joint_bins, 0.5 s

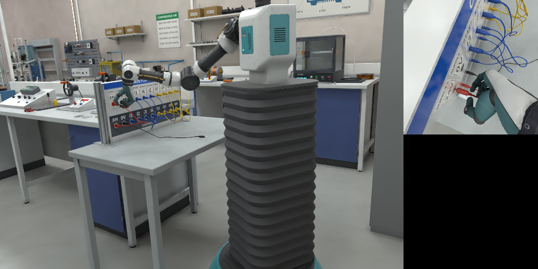R joints 32 37 69 16 -92 150, 515 -598 984, 69 -10 -71, -69 -39 -61, 5, tips 17 32 106, 19 61 108, 6 44 69, -10 41 60, -21 39 55. Torso joints 432. Base. Camera 832 1214 1256, -39 -89 -25, -91 41 -6

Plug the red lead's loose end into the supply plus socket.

129 128 127 127 128 127 0 128 132 128 128 124 128 128 128 131 128 128 129 128 128 131 128 128 128 128
